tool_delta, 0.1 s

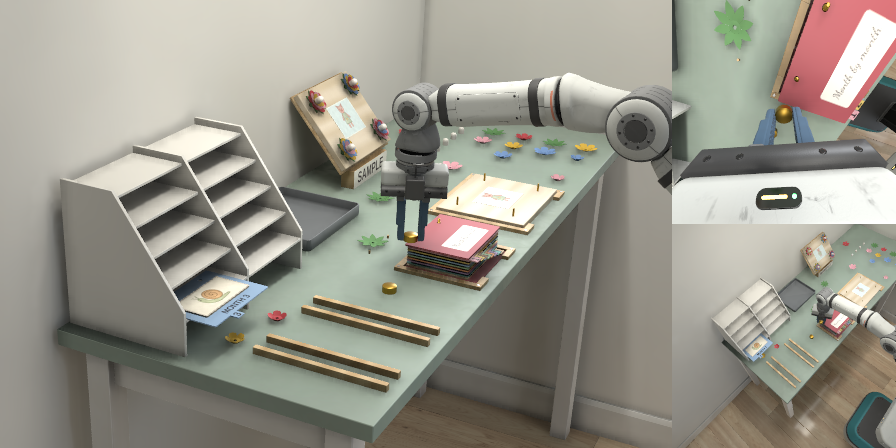R 150 746 1724, 0 100 0, 100 0 -4, 23. Base. Camera 823, 1 39 92, 100 -3 0

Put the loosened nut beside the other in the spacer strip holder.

R470487524500500534477 B500500500
